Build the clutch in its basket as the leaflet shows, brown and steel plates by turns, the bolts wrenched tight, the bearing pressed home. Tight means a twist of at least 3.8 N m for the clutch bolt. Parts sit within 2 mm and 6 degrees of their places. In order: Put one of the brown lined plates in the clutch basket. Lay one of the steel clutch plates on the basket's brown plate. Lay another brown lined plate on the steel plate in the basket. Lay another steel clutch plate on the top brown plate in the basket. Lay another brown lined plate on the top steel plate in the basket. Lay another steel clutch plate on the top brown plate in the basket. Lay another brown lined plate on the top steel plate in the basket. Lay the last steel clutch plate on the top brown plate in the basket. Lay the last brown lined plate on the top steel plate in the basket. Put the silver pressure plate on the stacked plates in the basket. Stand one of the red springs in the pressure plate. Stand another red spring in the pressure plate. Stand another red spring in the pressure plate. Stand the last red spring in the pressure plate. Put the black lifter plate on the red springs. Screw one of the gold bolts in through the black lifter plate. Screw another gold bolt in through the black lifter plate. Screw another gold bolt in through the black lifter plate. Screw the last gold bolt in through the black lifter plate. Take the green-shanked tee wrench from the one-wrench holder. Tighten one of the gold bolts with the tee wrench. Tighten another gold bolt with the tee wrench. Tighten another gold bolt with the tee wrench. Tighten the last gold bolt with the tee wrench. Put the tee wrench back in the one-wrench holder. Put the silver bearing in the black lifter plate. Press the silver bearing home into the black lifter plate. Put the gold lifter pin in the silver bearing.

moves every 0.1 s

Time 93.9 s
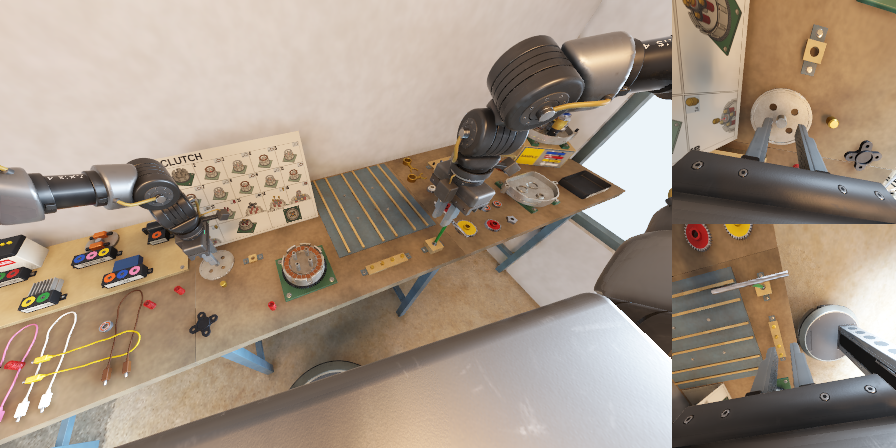C552 R561605334500600500537500407018e618518321 L407652337500600500536500407032e378549294 E485551

hold
hold
L498505500
L496511499500501500500
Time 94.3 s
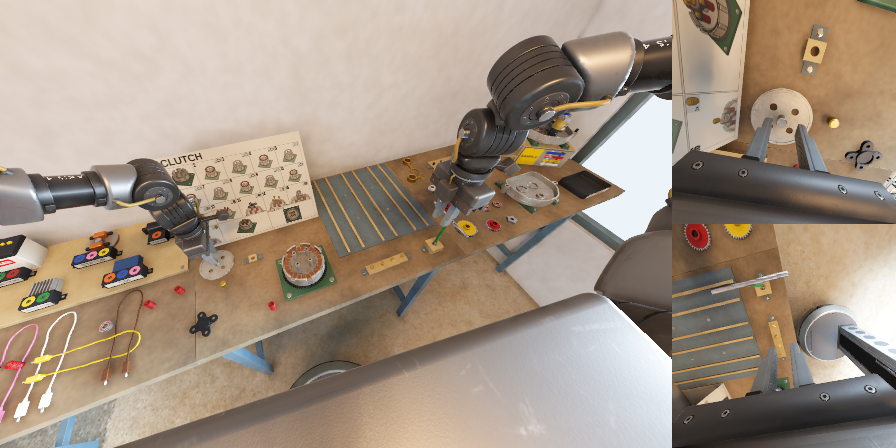C552 R561605334500600500537500407018e618518321 L407653337500600500536500407032e377550294 E485551

L495516499
L496517500500501500500
L498515500
L499511500500500500475
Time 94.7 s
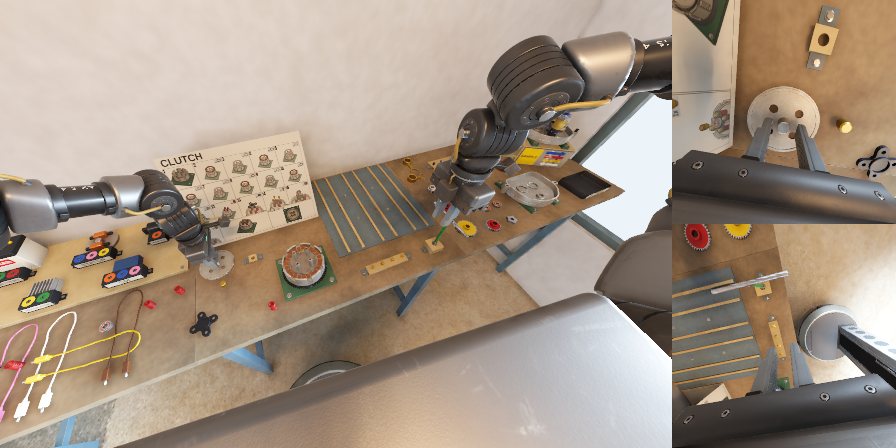C552 R562605334500600500537500407018e618518321 L405659336500600500535500406032e378554294 E485551

L500507500
hold
hold
hold
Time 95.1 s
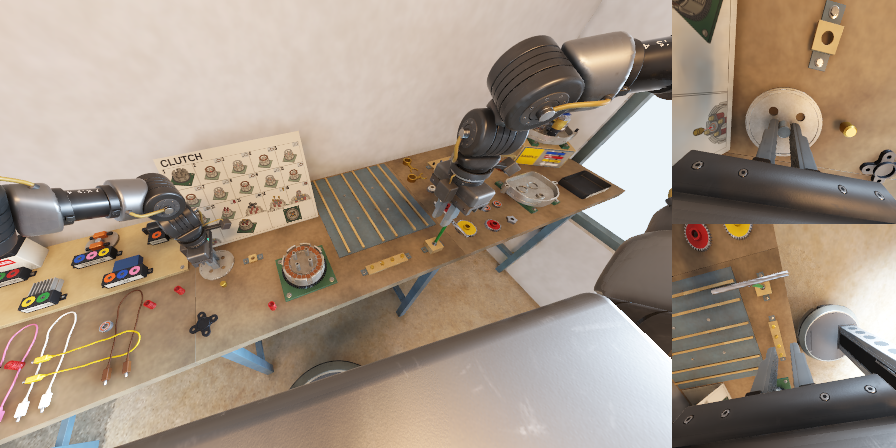C552 R561605334500600500537500407018e618518321 L405661336500600500535500406017e378556294 E485551

hold
L501498500
L502490500
L506480499
L519469498
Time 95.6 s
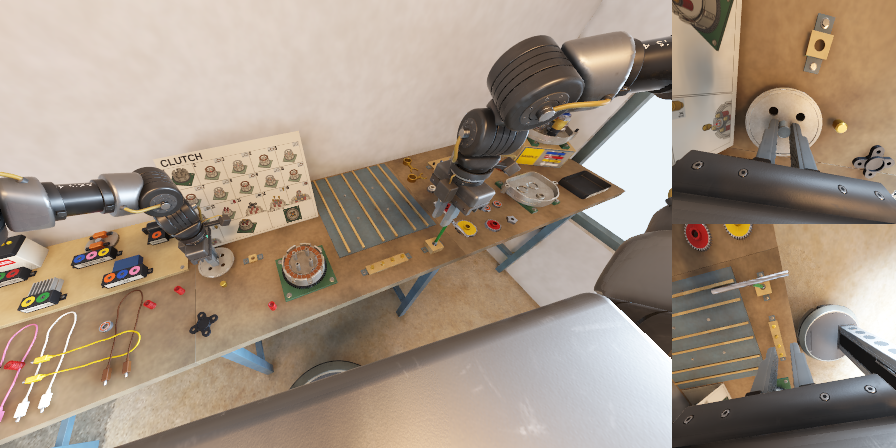C552 R562605334500600500537500407018e618518321 L407656336500600500535500406017e378553294 E485551

L533461497
L541457497
L543457497e520469510
L543457497
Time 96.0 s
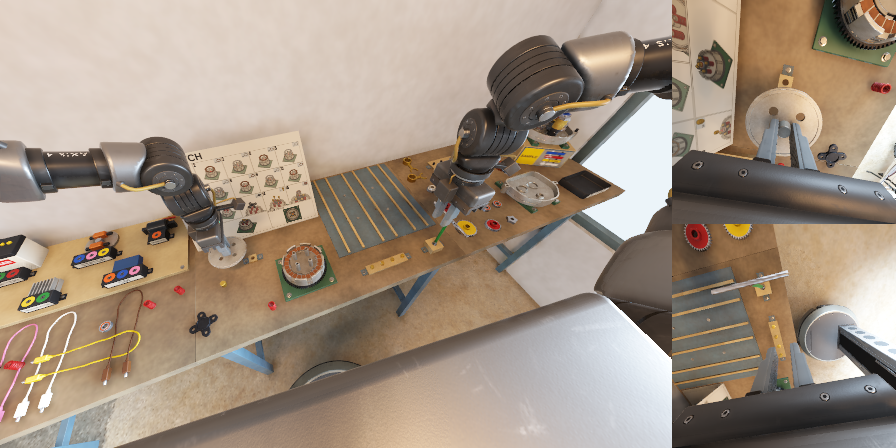C552 R561605334500600500537500407018e618518321 L424637335500600500535500406017e383541297 E485551

L543457496
L542457496
L542458496500499500500
L543458497e531468506
